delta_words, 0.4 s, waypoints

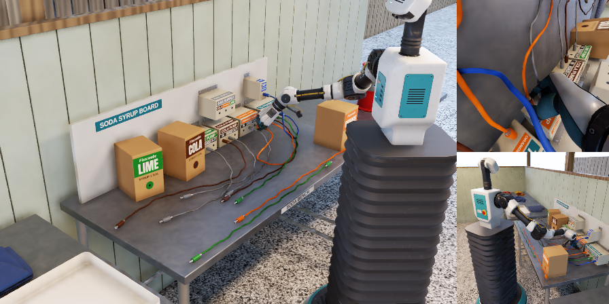R 173 993 2302, -36 70 62, -59 34 -73, 3, tips 15 34 124, 17 59 126, 7 45 63, -10 43 56, -22 42 51. Base. Camera 1053, 0 44 90, 100 -1 0

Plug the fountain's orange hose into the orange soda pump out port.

R left 2 down 1 away 3 close 3t502512496i501486495m500500500r500500500l501499500 B500500500
